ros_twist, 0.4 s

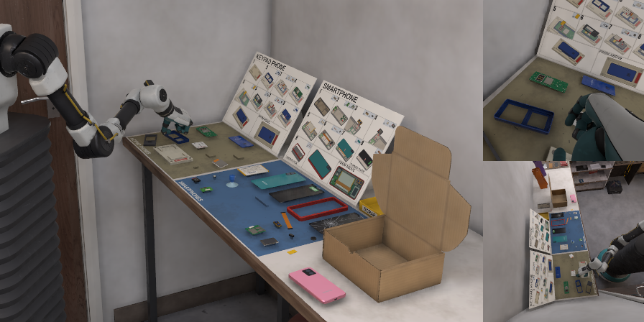R 586 -362 52, 28 25 -93, 68 -73 1, 20, tips 17 22 106, 17 71 107, 7 43 73, -10 40 65, -21 39 59. Base. Camera -1719 -1270 956, 89 26 -38, 28 -96 1

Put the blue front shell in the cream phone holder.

twist: {linear: {x: 0.040, y: 0.014, z: -0.012}, angular: {x: 0.01, y: -0.02, z: 0.04}}
gripper: {position: 0.034}
thumb: {thumb_x: -0.005, thumb_y: -0.023, thumb_z: 0.007}
index: {index_x: -0.004, index_y: 0.022, index_z: 0.007}
middle: {middle_x: 0.000, middle_y: 0.000, middle_z: 0.000}
ring: {ring_x: 0.000, ring_y: 0.000, ring_z: 0.000}
little: {little_x: 0.000, little_y: 0.000, little_z: 0.000}
cmd_vel: {linear: {x: 0.000, y: 0.000}, angular: {z: 0.000}}
